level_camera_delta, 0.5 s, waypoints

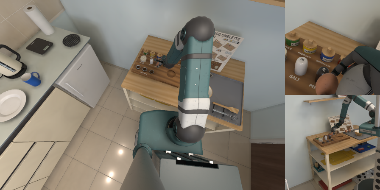R 147 760 615, -33 93 16, 43 0 90, 23, tips 16 19 124, 15 70 125, 7 45 63. Base. Camera 1727, 0 92 39, 100 0 0

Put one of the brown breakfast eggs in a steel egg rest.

R354503517500473500485t501511498i501489497m500500500 B500500500
